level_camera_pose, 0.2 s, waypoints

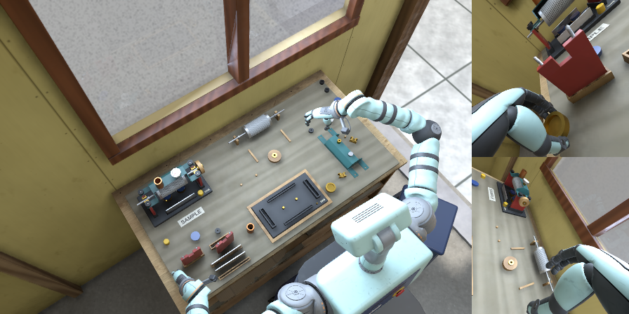R 263 1332 769, 0 100 0, -93 0 38, 54, tips 13 6 105, 20 72 106, 5 72 105. L -225 1551 256, 0 100 0, 77 0 -64, 33, tips 13 -16 104, 20 -62 106, 5 -62 105. Base. Camera 1609, -2 90 44, 100 3 0
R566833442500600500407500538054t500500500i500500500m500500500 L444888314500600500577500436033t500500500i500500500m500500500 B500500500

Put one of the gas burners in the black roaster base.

R569834448500600500409500542054t500499500 L446877316500600500571500430019t501487497i499508499m500507498
